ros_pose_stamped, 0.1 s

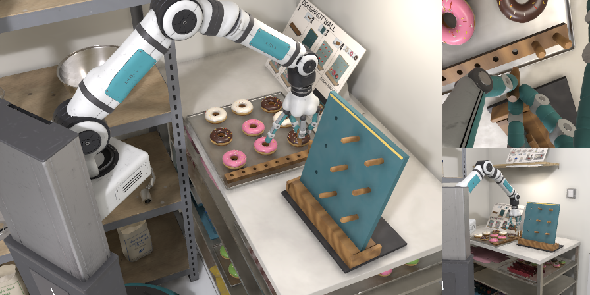R 579 -339 125, 3 -4 -100, -34 -94 2, 6, tips 0 -12 145, 99 -32 140, 5 7 146, -8 10 146, -98 -32 140. Base. Camera -563 -835 1146, 62 43 -66, 54 -84 -3
pose: {position: {x: 0.5793, y: -0.3392, z: 0.1254}, orientation: {x: 0.984, y: -0.174, z: 0.019, w: 0.016}}
gripper: {position: 0.0062}
thumb: {thumb_x: 0.0000, thumb_y: -0.0118, thumb_z: 0.1453}
index: {index_x: 0.0991, index_y: -0.0322, index_z: 0.1400}
middle: {middle_x: 0.0052, middle_y: 0.0072, middle_z: 0.1459}
ring: {ring_x: -0.0078, ring_y: 0.0100, ring_z: 0.1462}
little: {little_x: -0.0983, little_y: -0.0323, little_z: 0.1401}
base: {forward: 0.0000, left: 0.0000, turn_left: 0.000}

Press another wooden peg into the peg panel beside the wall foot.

pose: {position: {x: 0.5604, y: -0.3417, z: 0.1366}, orientation: {x: 0.991, y: -0.113, z: 0.053, w: 0.050}}
gripper: {position: 0.0195}
thumb: {thumb_x: 0.0000, thumb_y: 0.0179, thumb_z: 0.1216}
index: {index_x: 0.0931, index_y: -0.0302, index_z: 0.1435}
middle: {middle_x: -0.0109, middle_y: -0.0153, middle_z: 0.1249}
ring: {ring_x: 0.0098, ring_y: -0.0133, ring_z: 0.1247}
little: {little_x: -0.0913, little_y: -0.0298, little_z: 0.1441}
base: {forward: 0.0001, left: 0.0000, turn_left: 0.000}
